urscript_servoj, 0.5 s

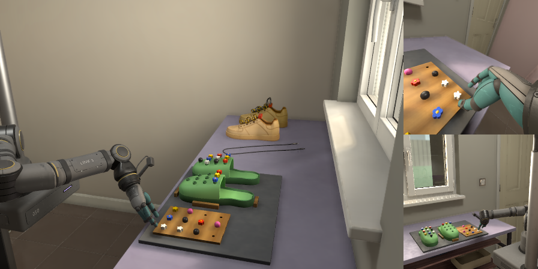R joints 54 92 83 118 -142 94 148, 545 9 54, 51 17 -84, 32 -95 0, 22, tips 12 15 105, 12 63 106, 6 37 62. Torso joints 547. Base. Camera 919 -798 617, -26 91 -33, 96 27 -1
servoj([0.9415, 1.6068, 1.4534, 2.0589, -2.4780, 1.6440, 2.5756])
rq_move(186)
set_thumb([0.012, 0.015, 0.105])
set_index([0.012, 0.063, 0.106])
set_middle([0.006, 0.037, 0.062])
set_torso([0.547])
set_base([0.000, 0.000, 0.0000])

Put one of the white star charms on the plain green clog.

servoj([0.8812, 1.6300, 1.4060, 1.9672, -2.5118, 1.5968, 2.5888])
rq_move(240)
set_thumb([0.012, 0.026, 0.105])
set_index([0.013, 0.049, 0.106])
set_base([0.000, 0.000, 0.0001])
